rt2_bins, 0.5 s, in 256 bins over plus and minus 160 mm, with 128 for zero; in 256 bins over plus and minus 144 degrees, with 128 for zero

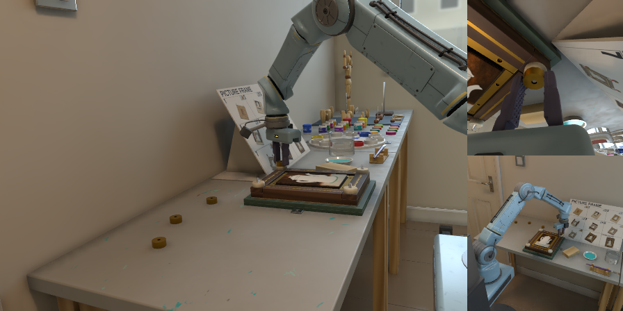R 564 -298 67, 1 0 -100, 83 -56 0, 26. Base. Camera 203 691 304, 44 -87 -20, -90 -43 -7

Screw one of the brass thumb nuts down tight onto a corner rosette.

0 128 128 128 128 128 128 111 128 128 128
